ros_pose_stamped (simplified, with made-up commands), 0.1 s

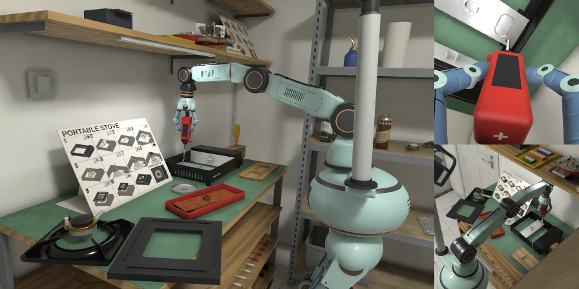R 702 -23 205, 4 -1 -100, 100 -1 4, 41, tips 0 -29 144, 19 18 144, -29 8 146. Base. Camera -71 1145 443, 45 -87 -22, -88 -47 4
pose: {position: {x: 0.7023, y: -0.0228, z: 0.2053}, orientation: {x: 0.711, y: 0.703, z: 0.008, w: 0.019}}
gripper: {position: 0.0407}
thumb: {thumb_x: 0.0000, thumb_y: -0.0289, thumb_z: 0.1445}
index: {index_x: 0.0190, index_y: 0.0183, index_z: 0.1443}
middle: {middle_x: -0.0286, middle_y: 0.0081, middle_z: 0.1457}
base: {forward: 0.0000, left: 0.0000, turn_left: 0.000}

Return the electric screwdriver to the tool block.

pose: {position: {x: 0.6964, y: -0.0249, z: 0.2147}, orientation: {x: 0.712, y: 0.702, z: 0.008, w: 0.019}}
gripper: {position: 0.0260}
thumb: {thumb_x: 0.0010, thumb_y: 0.0011, thumb_z: 0.1285}
index: {index_x: -0.0084, index_y: -0.0142, index_z: 0.1168}
middle: {middle_x: 0.0053, middle_y: -0.0001, middle_z: 0.1286}
base: {forward: 0.0000, left: -0.0001, turn_left: 0.000}
